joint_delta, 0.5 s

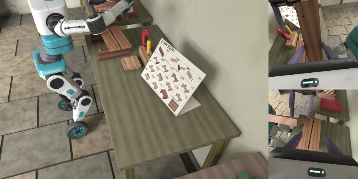R joints 123 56 -115 98 -38 64 -57, 471 -144 291, 4 67 -74, 100 -4 1, 97. L joints 125 38 -120 112 -26 37 -56, 391 -29 272, -7 -76 -65, -100 9 1, 79. Torso joints 331. Base. Camera -66 -1475 998, 32 64 -70, 90 -44 0

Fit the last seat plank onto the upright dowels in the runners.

R556351457352422654522500 L628322420485459538639487 T502 B500500500
